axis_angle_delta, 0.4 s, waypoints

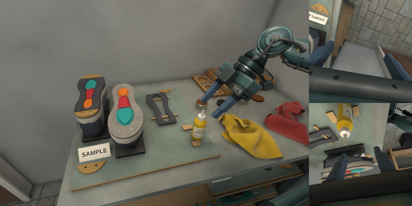R 379 -297 188, 8 55 -83, -99 11 -2, 58. L 451 283 292, 0 0 -100, 0 100 0, 110. Base. Head -19 38. Camera 111 -29 468, 74 -26 -62, -33 -94 0

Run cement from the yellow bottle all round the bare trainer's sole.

right position: -2.0 -4.1 -4.6; rotation: 0.45 -0.18 -0.87 35.1
left position: 0.0 0.0 0.0; rotation: 0.88 -0.48 -0.03 0.1
base: 0.0 0.0 0.0
